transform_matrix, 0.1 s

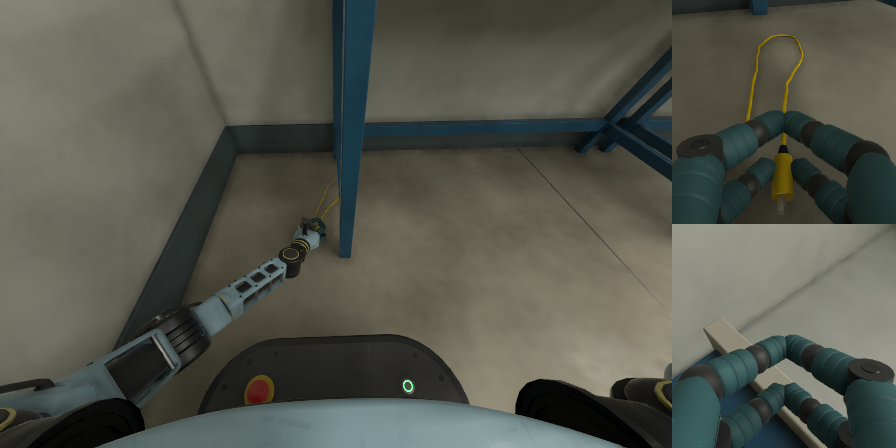R 395 -172 786, 51 60 61, -1 -71 70, 0, tips 19 -4 129, 19 6 130, -19 5 130, -19 -5 130. L 628 49 51, 88 -31 -36, -33 -94 1, 0, tips 19 5 131, 19 -6 131, -19 -13 132, -19 12 132. Base. Head -2 52. Camera 126 -3 701, 61 -2 -79, -4 -100 0
right matrix: -0.861 -0.011 0.508 0.395 0.364 -0.709 0.603 -0.172 0.354 0.705 0.615 0.786; gripper: 0.000; thumb: 0.019 -0.004 0.129; index: 0.019 0.006 0.130; middle: -0.019 0.005 0.130; ring: -0.019 -0.005 0.130
left matrix: 0.343 -0.332 0.879 0.628 -0.114 -0.943 -0.312 0.049 0.933 0.007 -0.361 0.051; gripper: 0.000; thumb: 0.019 0.005 0.131; index: 0.019 -0.006 0.131; middle: -0.019 -0.013 0.132; ring: -0.019 0.012 0.132
base: 0.000 0.000 0.000
head: -0.036 0.909

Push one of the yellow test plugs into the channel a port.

right matrix: -0.861 -0.011 0.508 0.395 0.365 -0.709 0.603 -0.172 0.354 0.705 0.615 0.786; thumb: 0.019 0.022 0.111; index: 0.019 -0.034 0.097; middle: -0.019 -0.034 0.096; ring: -0.019 0.034 0.096
left matrix: 0.341 -0.334 0.879 0.628 -0.113 -0.943 -0.314 0.049 0.933 0.008 -0.359 0.052; thumb: 0.019 -0.006 0.125; index: 0.019 0.013 0.122; middle: -0.019 0.007 0.122; ring: -0.019 -0.008 0.122
head: -0.034 0.909
